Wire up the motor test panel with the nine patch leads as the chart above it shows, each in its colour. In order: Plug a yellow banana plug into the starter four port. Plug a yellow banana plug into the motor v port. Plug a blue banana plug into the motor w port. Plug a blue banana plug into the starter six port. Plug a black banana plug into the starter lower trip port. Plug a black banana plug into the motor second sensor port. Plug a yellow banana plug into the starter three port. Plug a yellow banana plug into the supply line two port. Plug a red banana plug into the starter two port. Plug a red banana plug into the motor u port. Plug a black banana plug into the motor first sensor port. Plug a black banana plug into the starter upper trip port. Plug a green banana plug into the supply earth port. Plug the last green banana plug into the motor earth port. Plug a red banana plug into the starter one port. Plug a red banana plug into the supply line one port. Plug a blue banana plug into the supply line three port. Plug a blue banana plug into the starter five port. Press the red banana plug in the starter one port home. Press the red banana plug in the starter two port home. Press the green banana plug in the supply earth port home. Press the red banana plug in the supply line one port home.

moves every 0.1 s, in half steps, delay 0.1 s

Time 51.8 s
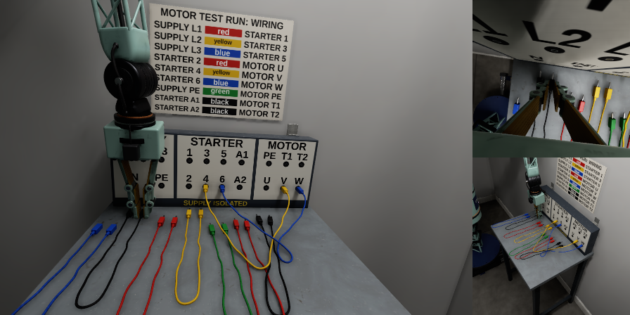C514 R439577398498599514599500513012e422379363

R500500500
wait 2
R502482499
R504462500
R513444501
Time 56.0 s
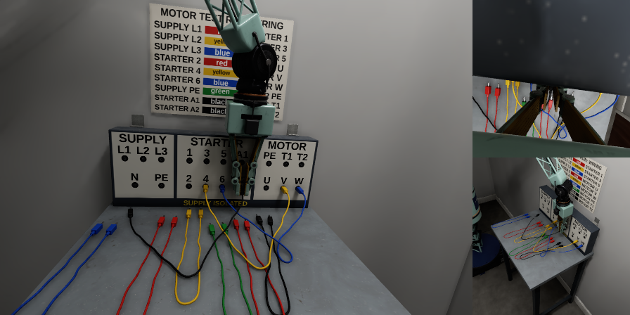C514 R507561411499600507599500512012e445392352

R500500496
R502500488
R503500486
R502500488
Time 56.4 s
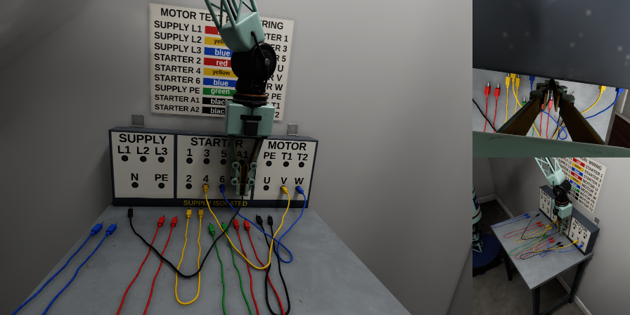C514 R507561410499600509599499512012e446390351

R501500491
hold
R501500497
hold
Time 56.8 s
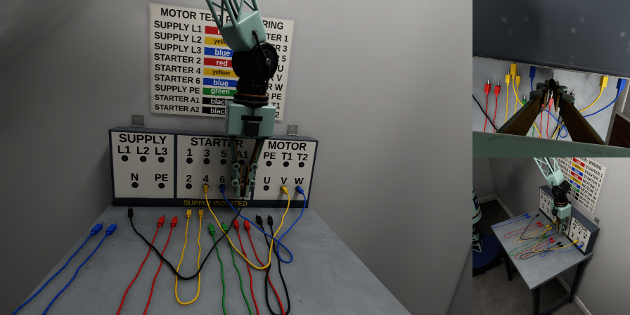C514 R507561408499600509599500512012e446390350

hold
R500498506
R501498513503500501500
R500498515
R498500516
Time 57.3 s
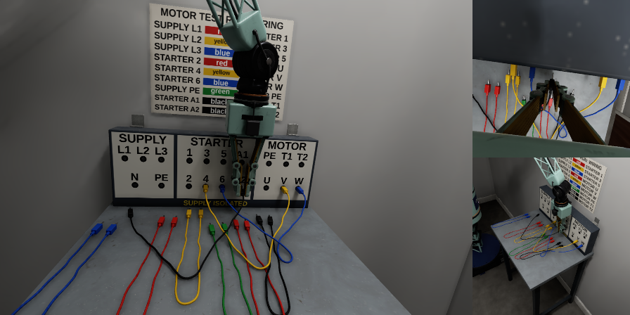C514 R507561410499600510599500512012e446391351

R497500514
R499500513
R499500509
hold
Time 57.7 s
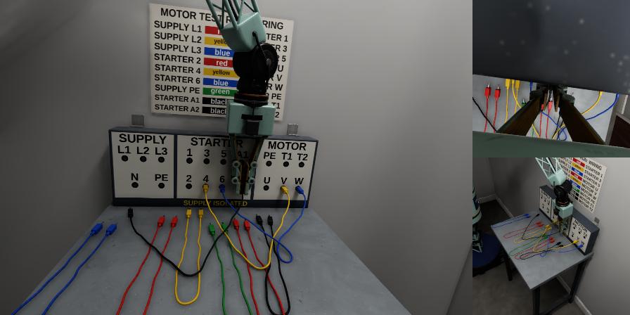C514 R507561412498600510599500512012e446391352

hold
R501502502504500500500
R500502500507500501500
R500500504
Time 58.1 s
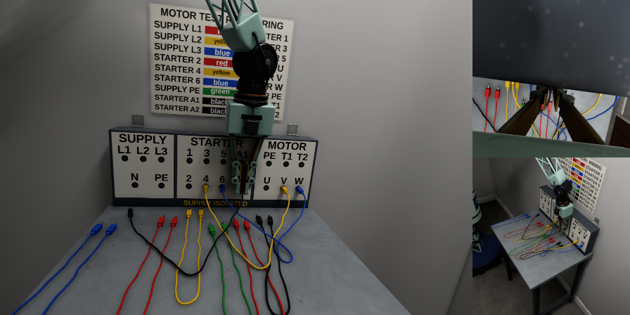C514 R507561412499599512599500512012e446391351

R499500509
R498498516
R498498516
R497500519
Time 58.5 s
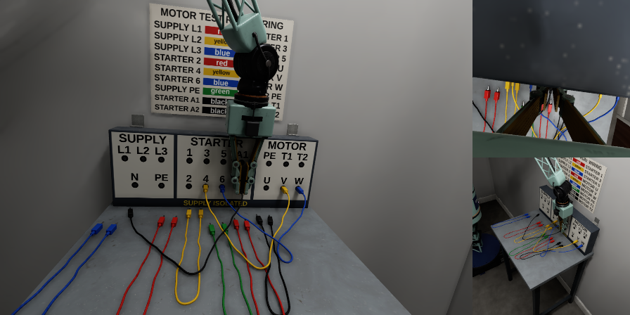C514 R507561414498599512599501512012e446391352

R497500519
R500500511
R501500497
hold
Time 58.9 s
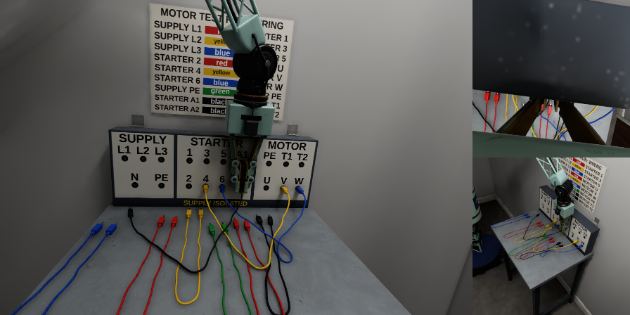C514 R507561415498599512599500512012e446392352

R499498498
hold
hold
R499500498501498502510
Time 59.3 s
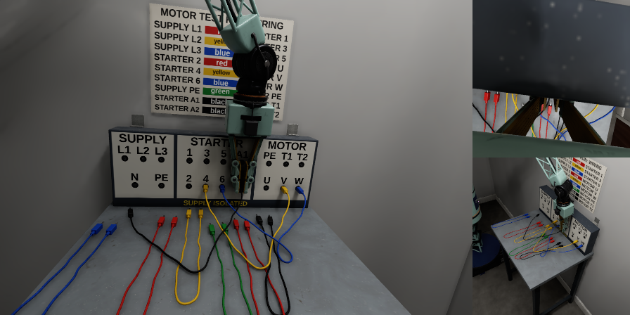C514 R506561415499599512599500512012e446392352

hold
R499498498
hold
R500498500
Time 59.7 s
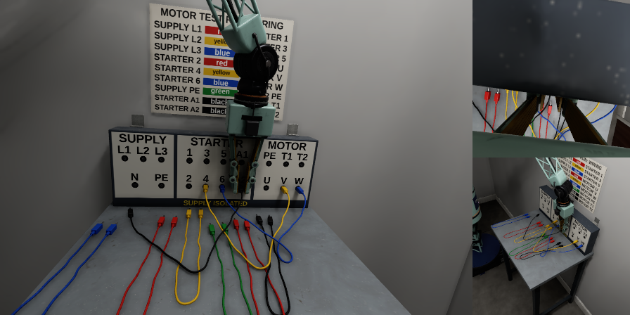C514 R507561415498599513599501512022e446392352

R501484497
R498468494
R486462493
R468468491
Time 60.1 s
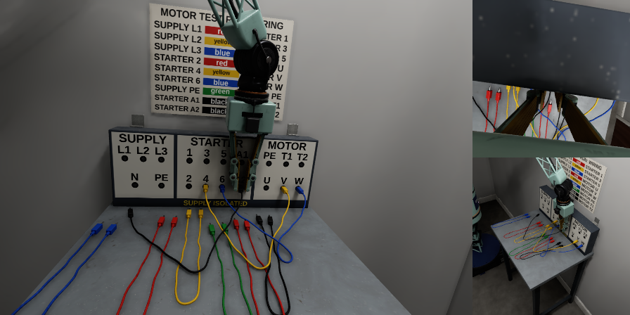C514 R506557414498599513599501512022e444388350

R440480485500494500500
R414486481503488501500
R398494477503484501500
R395500476503482501500
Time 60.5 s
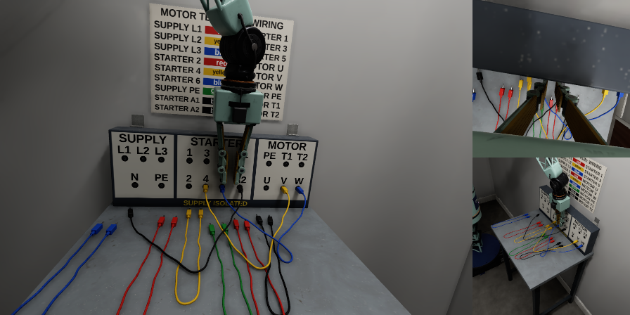C514 R493553411498599514598500518022e436378348

R391506475502478504500
R391506475502476506500
R393510474502476506500
R393512474502478506500
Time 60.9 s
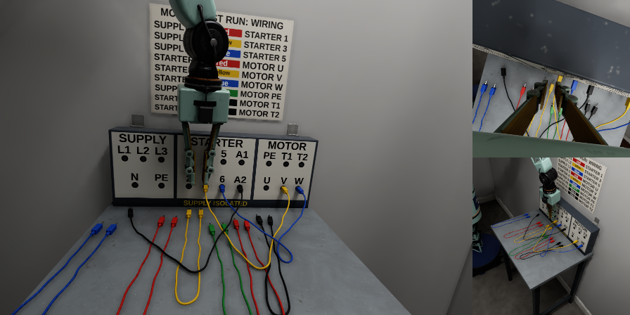C514 R471554406496599516595499532022e427370348

R391516477502480504500
R393520476502482504500
R395530476500486504500
R402538477500492504500
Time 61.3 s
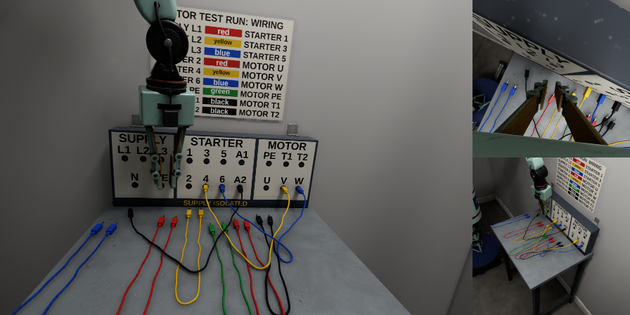C514 R448557401494598517589498545022e420367351

R418548484
R436554487
R462552492
R483538494
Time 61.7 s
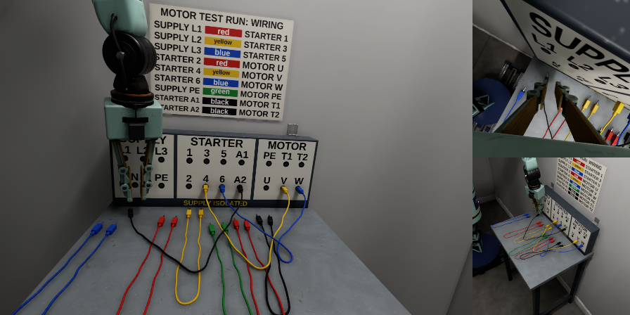C514 R433567397492598517589499547022e418372358

R495524498
R497514499
R499506498
hold
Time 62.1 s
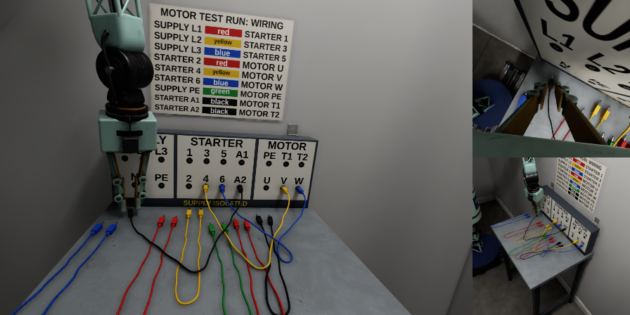C514 R431572397491598517588500547022e420375360

hold
hold
R500510500
R500518500
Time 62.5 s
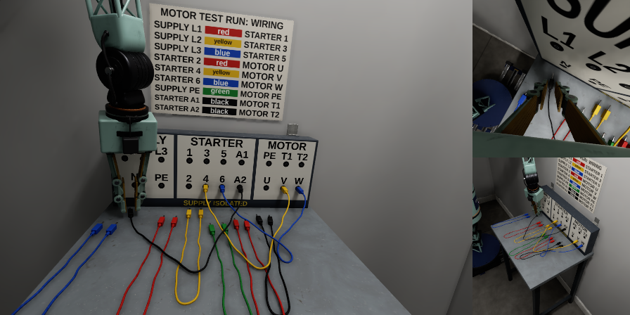C514 R431573397491598517588500547022e420375360

R500522500
R498518501
R498514501
R500508500
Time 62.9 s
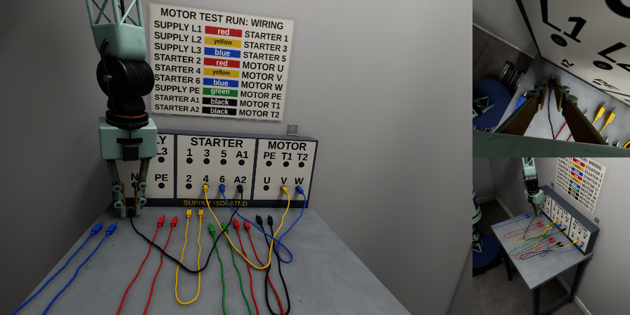C514 R431577397491598517588500547022e422378362

R500504500
R500502500500500500497
hold
R500502500500500500490
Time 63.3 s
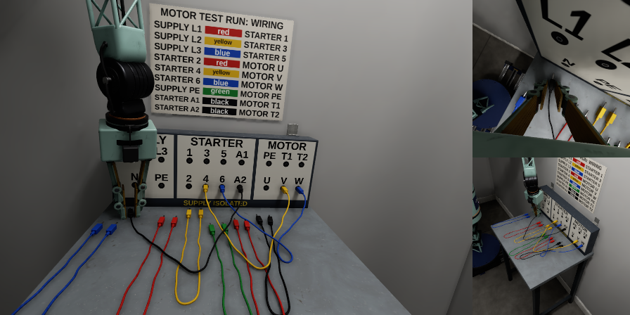C514 R431577397491598517588500547016e422379362

R501502502500500500490
R501500502500500500487
hold
R500500500
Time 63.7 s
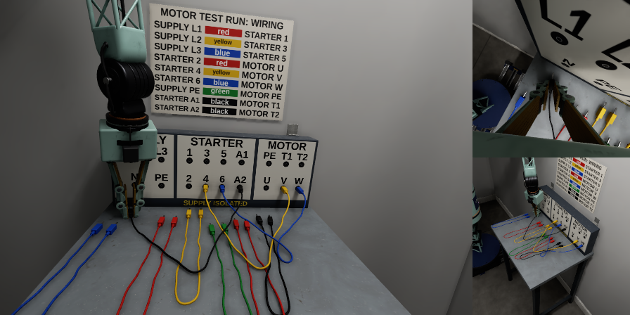C514 R431577397491598517588500547012e422379362

hold
hold
R506480500
R516462502
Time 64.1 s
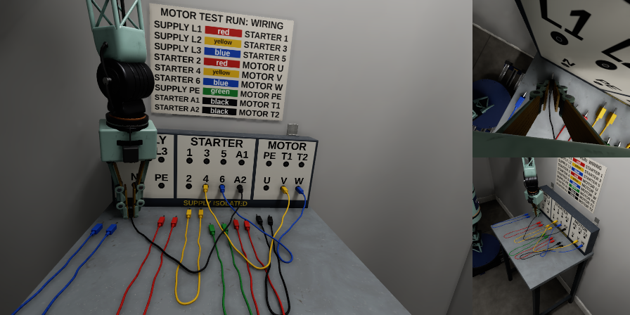C514 R432576397491598517588500547012e422378362

R534448504501502502500
R550452506
R569452505498504501500
R585452509499506498500
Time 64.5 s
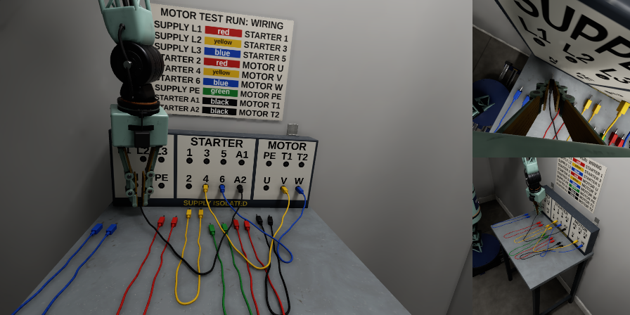C514 R441565398491598517589501545012e422371354

R600458511499510498500
R607464513500510500500
R609468512502512499500
R610472511501514497500
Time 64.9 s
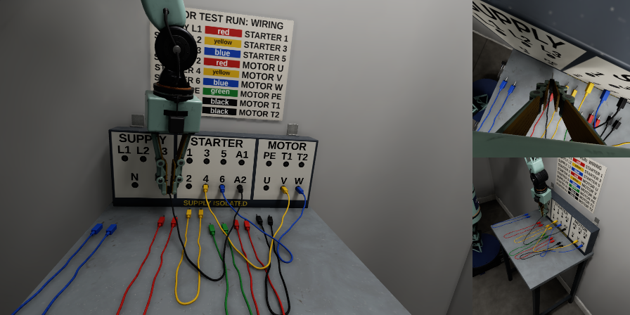C514 R463557400491598517592502539012e429371347

R609474512500514496500
R609476514500514496500
R609480514501514497500
R611482513503514497500
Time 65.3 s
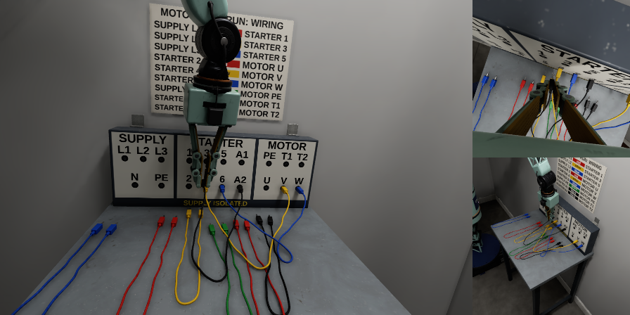C514 R485552402493598517595502530012e437375343

R611484513503514497500
R611484513502514495500
R611484513500514496500
R609482514500512496500
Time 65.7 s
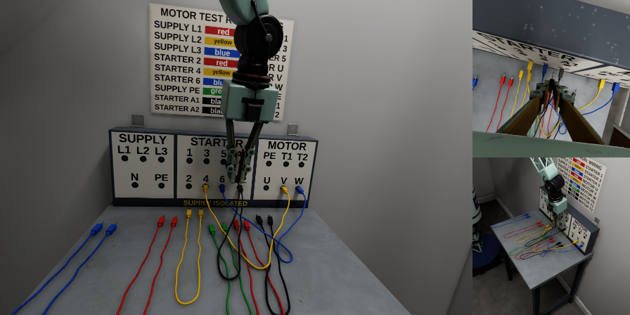C514 R508548405494598518598502521012e445382341

R609484514503512497500
R611484513503512497500
R611484513503508497500
R611484513500506496500
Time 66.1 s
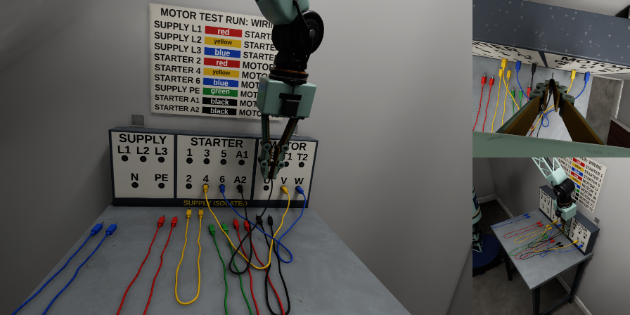C514 R531545407495598518599502514012e455392339

R607484515
R597488517
R578490518
R553494519
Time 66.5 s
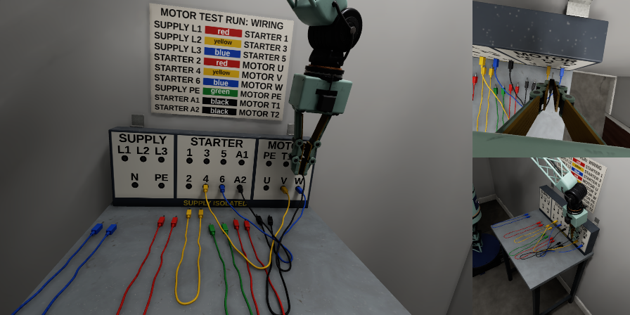C514 R551542410496598517599502512012e464405340

R530496520
R511500517503500497500
R503500512
hold
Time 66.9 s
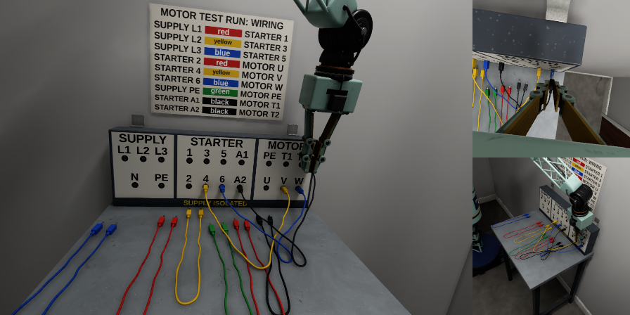C514 R555541413497598519599500512012e466409341

hold
hold
R497500508
R495500515
R497500519
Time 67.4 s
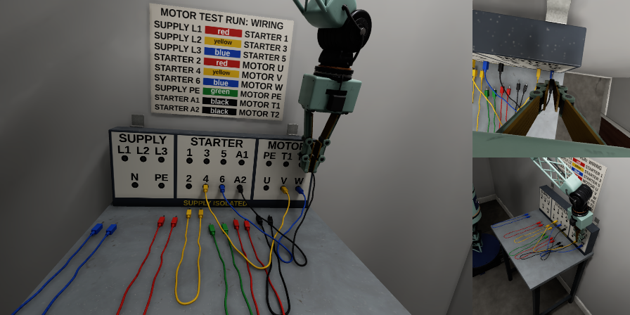C514 R554541414497598519599500512012e465409342

R499500518
R499502518
R497502519
R497502519502500499500
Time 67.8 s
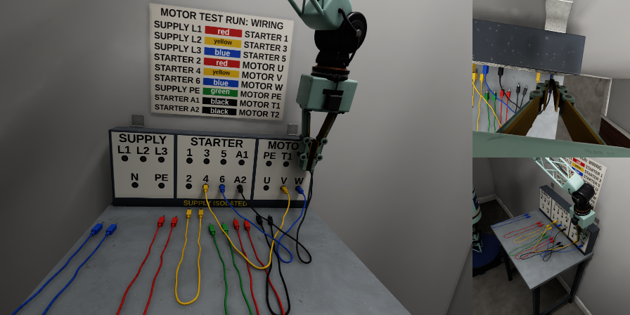C514 R554541417497598519599500512012e465411344

R496502521
R497502519
R497502519
R498502512
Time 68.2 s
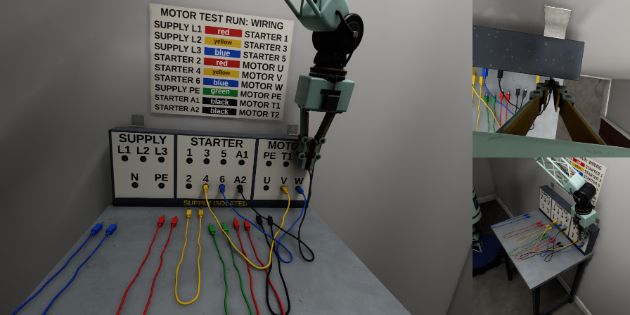C514 R554541420498598519599500512012e465412345

R500502500
R499502498
hold
hold
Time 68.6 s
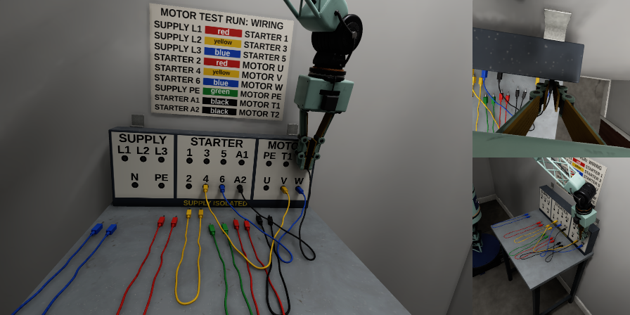C514 R554541420498598520599500512012e464411345

R498500501498500501510
hold
hold
hold
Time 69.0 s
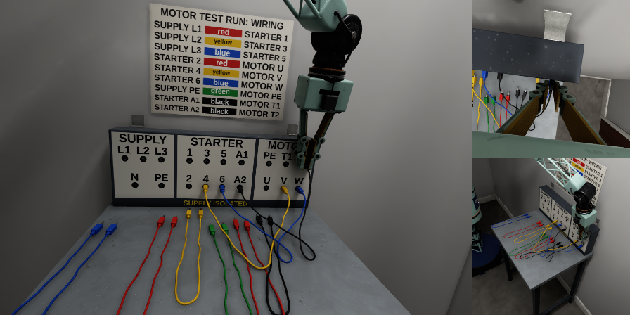C514 R553541420498598519599500512022e464411345

R501490497
R500472496
R492460490
R474464489
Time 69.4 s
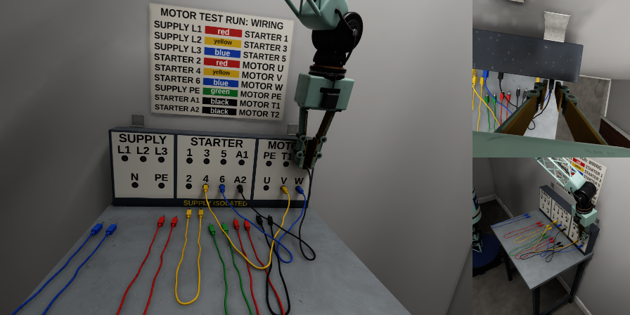C514 R554538420498598519599500512022e463408344

R449480486
R422498482
R402516477498498501500
R394526474
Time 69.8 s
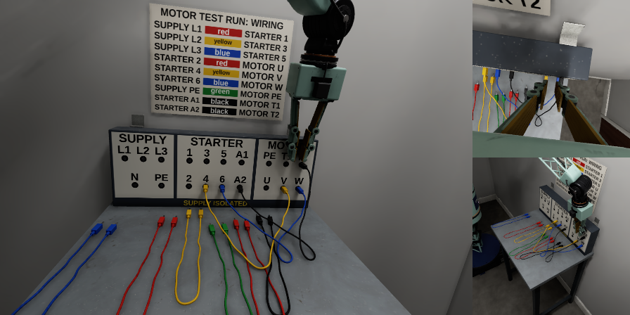C514 R542535416498598520599499512022e455394342

R392530473496500502500
R392530473494500502500
R392530473
R394530474495498504500
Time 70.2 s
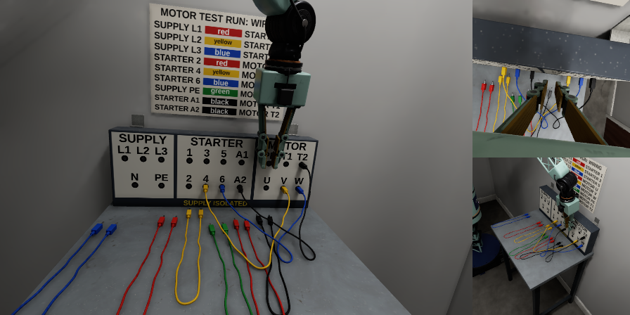C514 R519541411500598518599498512022e445382342

R394530472495498504500
R394530474493498503500
R394532474
R393532474495498504500
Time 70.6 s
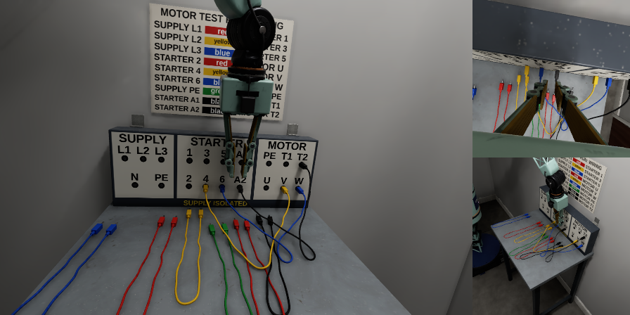C514 R495548405500599516599498513022e436374343

R395534476
R400538476497498503500
R414552479
R440570485
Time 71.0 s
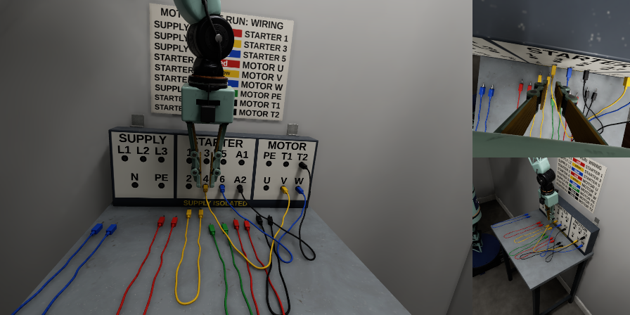C514 R476555400500599515599498514022e430372346

R468580491
R488576498
R507554501499500503500
R525528509
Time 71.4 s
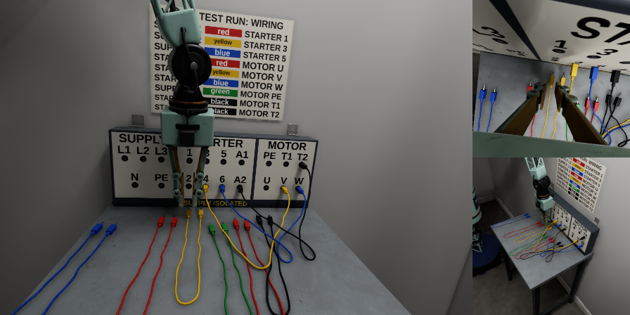C514 R470570399498599514599500514022e435381352

R536512509
R539502510
R529500508
R520500507
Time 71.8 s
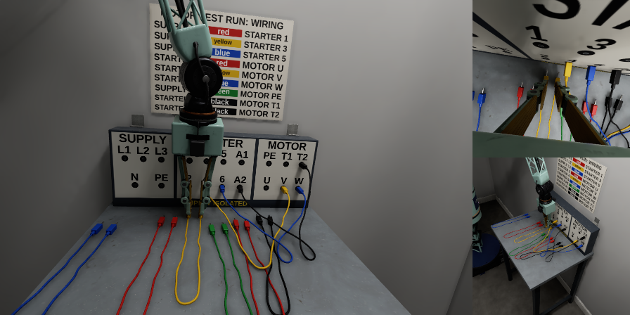C514 R477573401498599514599501514022e439384352

R510500503
hold
hold
hold
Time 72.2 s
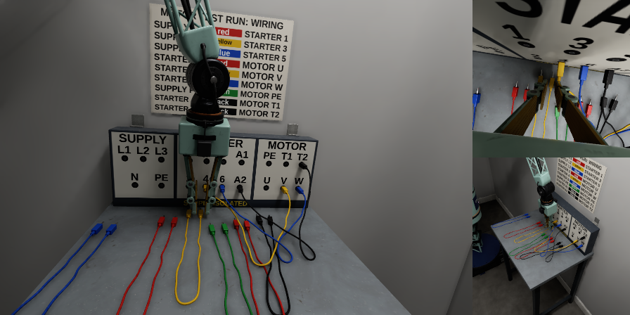C514 R479573401498599514599500514022e439385352

hold
R501512502500502500500
R501522502500504500500
R501526502
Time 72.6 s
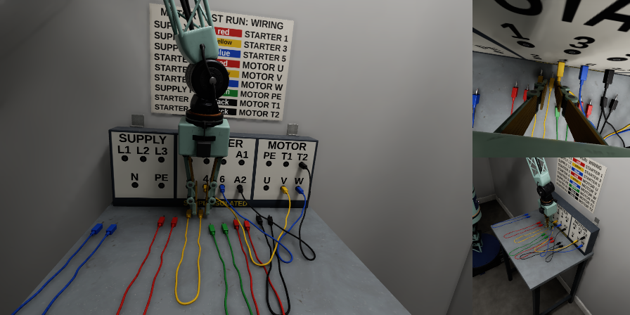C514 R479575401498599514599500513022e440386353

R500516500
R502510499
hold
hold
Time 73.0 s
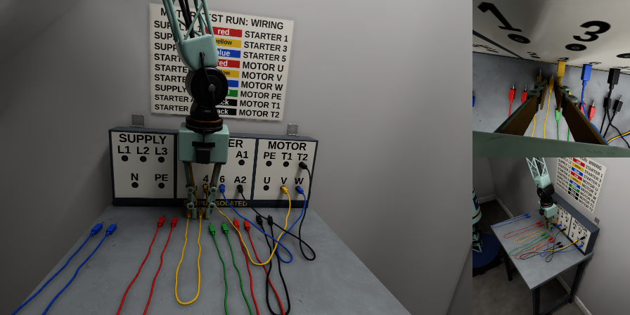C514 R479577401498599514599500512022e441388354

R500502500500500500478
hold
hold
hold
hold
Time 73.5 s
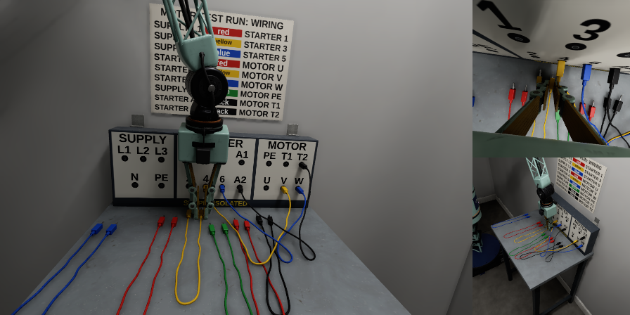C514 R479577401498599514599500512012e441388354

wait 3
R498486501
R496474500
R485474491
R477484486
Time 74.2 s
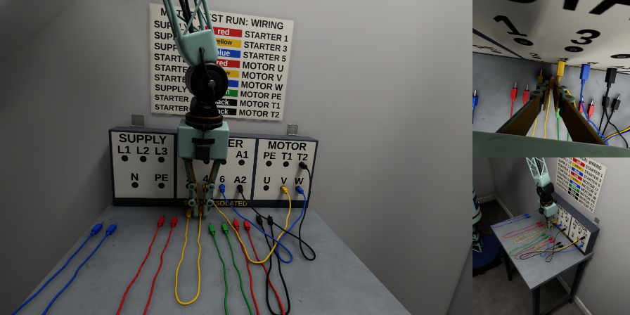C514 R478573400498599514599500512012e439385352

R475480486
R481466490
R491444495
R500422500
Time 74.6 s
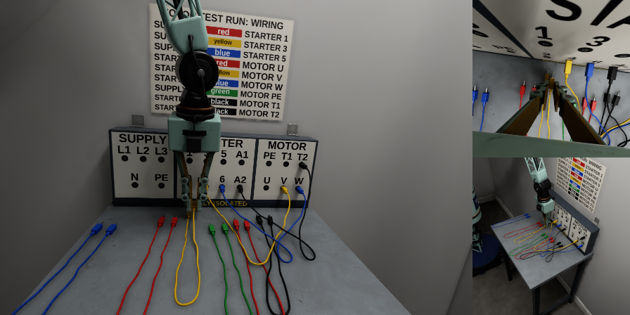C514 R474567398499599515599499512012e435378350

R510406503
R522402506
R531414511
R532432515
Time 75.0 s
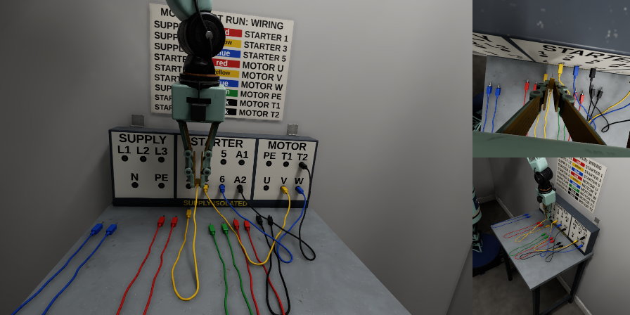C514 R479546400498599514599500512012e428367342

R525456518
R516474519
R507488517
R503496512
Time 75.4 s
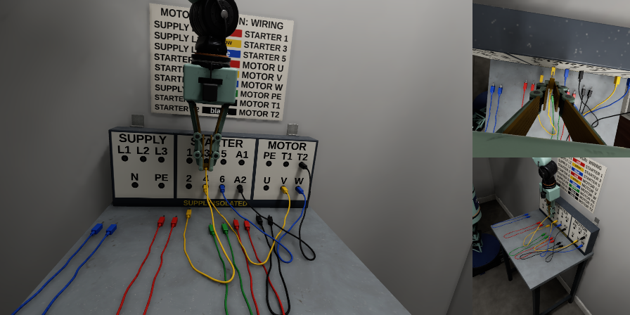C514 R482541403498599514599500512012e427366341

hold
hold
R500500500
hold
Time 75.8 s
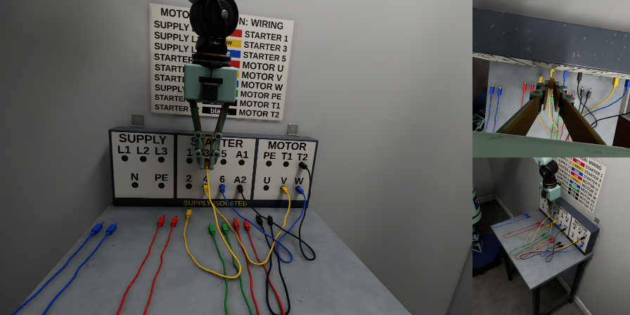C514 R482541404498599514599500512012e427366342

R501500502
R499500507
R495502515
R494502517
R497500519
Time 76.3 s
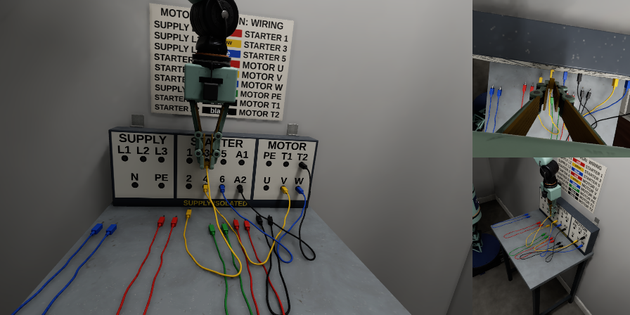C514 R481541406498599514599500512012e427367343

R499498518
R499500518
R497500519
R497500520
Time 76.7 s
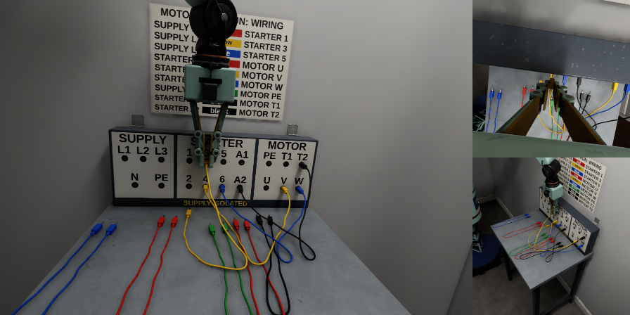C514 R481541409498599514599500512012e426368345

R497500519
R498500516
R499500509
R500502500
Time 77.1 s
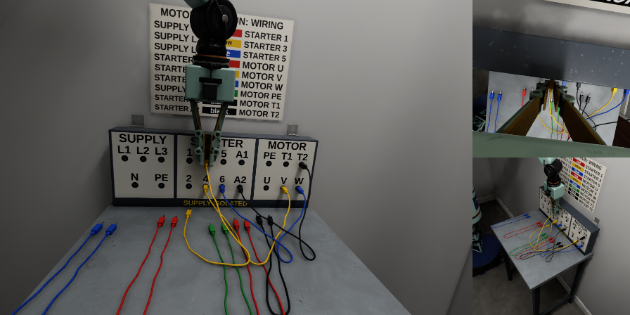C514 R481541411498599513599500512012e426368346

R499502498
hold
hold
R498502501503500501500
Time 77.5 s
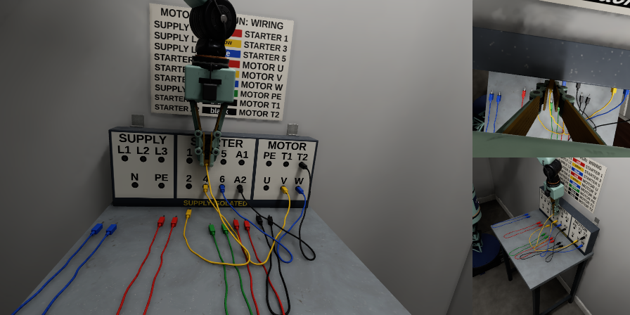C514 R480541411499599514599500512012e426368346

R498502501507500501500
hold
R499498503
R499498507
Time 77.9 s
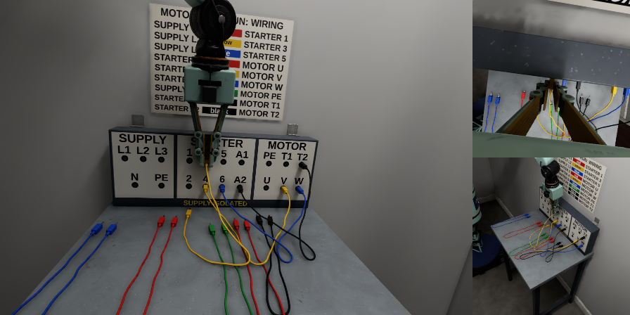C514 R480541411498598517599500511012e426368345

R498500512
R498500505
R501500497
R500500496
